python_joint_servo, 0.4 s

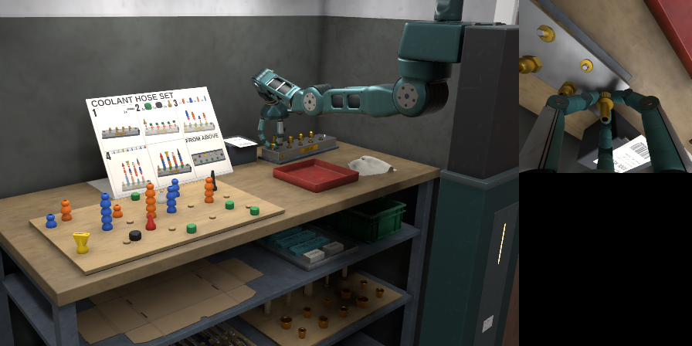R joints 1 73 30 -38 -91 -111, 697 -77 62, -1 0 -100, -26 97 0, 21, tips 0 -20 151, 16 9 152, -16 9 152. Torso joints 558. Base. Camera -666 1162 548, 72 -62 -31, -65 -76 2
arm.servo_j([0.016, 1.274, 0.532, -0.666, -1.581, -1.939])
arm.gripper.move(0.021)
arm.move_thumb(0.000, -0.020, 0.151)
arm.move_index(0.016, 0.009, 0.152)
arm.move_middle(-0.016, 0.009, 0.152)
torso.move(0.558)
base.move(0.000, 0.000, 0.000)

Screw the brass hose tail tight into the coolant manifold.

arm.servo_j([0.021, 1.220, 0.657, -0.639, -1.572, -2.066])
arm.gripper.move(0.026)
arm.move_thumb(0.000, -0.023, 0.151)
arm.move_index(0.019, 0.010, 0.152)
arm.move_middle(-0.019, 0.010, 0.152)
